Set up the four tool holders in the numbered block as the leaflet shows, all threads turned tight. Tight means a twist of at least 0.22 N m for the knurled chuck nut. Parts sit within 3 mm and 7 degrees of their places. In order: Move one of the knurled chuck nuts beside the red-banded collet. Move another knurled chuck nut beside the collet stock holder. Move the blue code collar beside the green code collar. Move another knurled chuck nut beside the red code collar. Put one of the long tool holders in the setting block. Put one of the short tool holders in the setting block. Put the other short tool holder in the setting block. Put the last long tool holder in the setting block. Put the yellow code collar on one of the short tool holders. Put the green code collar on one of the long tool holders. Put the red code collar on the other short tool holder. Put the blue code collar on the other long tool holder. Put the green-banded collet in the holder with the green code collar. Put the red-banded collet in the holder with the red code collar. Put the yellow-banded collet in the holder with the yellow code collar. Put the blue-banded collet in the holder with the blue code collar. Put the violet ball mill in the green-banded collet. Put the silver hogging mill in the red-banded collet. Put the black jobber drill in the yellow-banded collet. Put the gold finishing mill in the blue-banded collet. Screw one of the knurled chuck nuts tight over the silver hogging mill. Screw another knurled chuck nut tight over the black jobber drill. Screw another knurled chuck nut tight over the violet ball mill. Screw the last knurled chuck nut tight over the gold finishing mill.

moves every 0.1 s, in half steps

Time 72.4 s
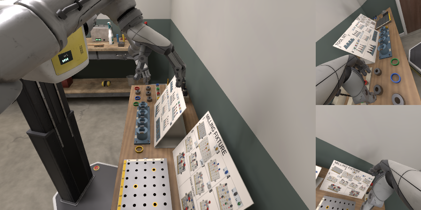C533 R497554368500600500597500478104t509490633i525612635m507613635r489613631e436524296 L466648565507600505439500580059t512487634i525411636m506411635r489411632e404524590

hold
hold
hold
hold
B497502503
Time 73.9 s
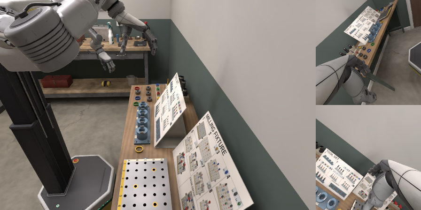C533 R475554432500600499600500509104t509490633i525612635m507613635r489613631e439524344 L385648610505600507418500557059t512487634i525411636m506411635r489411632e319524615

B489505513
hold
hold
hold
hold
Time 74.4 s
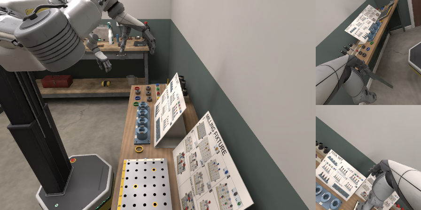C533 R474555435500600500599500511104t509490633i525612635m507613635r489613631e440524348 L380648611504600507417500555059t512487634i525411636m506411635r489411632e312524615

hold
hold
hold
hold
hold
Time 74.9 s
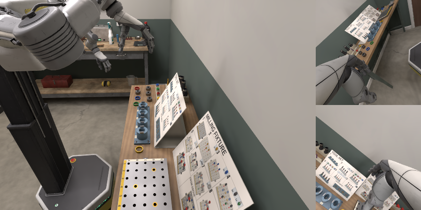C533 R473554436500600500599500511104t509490633i525612635m507613635r489613631e440524348 L379648612505600507417500555059t512487634i525411636m506411635r489411632e312524615

hold
B503503500
B511511500
B519519500
B520520500
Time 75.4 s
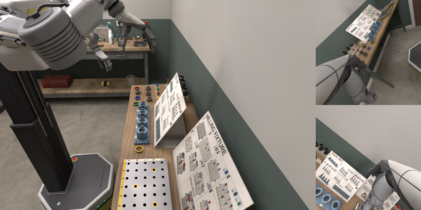C533 R476554438500600500599500511104t509490633i525612635m507613635r489613631e443524353 L382647615505600508417500555059t512487634i525411636m506411635r489411632e316524620

B513513500
hold
hold
hold
hold
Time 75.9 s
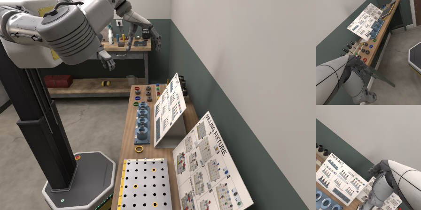C533 R479554443500600500599500511104t509490633i525612635m507613635r489613631e445524355 L385648619505600508417500555059t512487634i525411636m506411635r489411632e318523623

hold
hold
hold
hold
hold
